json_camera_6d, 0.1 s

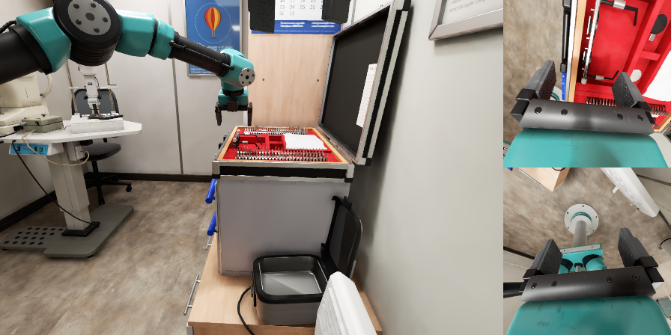R 51 -178 310, -1 94 33, 70 25 -67, 94. L -59 -164 917, 0 77 63, 100 3 -3, 94. Camera 1127, 1 -94 -33
{"right": {"position": [0.051, -0.178, 0.310], "rotation": [0.713, -0.223, 0.665, 0.701, 0.245, -0.669], "gripper": 0.094}, "left": {"position": [-0.059, -0.164, 0.917], "rotation": [0.043, -0.632, 0.774, 0.999, 0.026, -0.035], "gripper": 0.094}}

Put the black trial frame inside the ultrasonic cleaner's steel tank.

{"right": {"position": [0.051, -0.178, 0.310], "rotation": [0.713, -0.223, 0.665, 0.701, 0.245, -0.669], "gripper": 0.094}, "left": {"position": [-0.058, -0.161, 0.918], "rotation": [0.044, -0.633, 0.773, 0.999, 0.026, -0.036], "gripper": 0.054}}
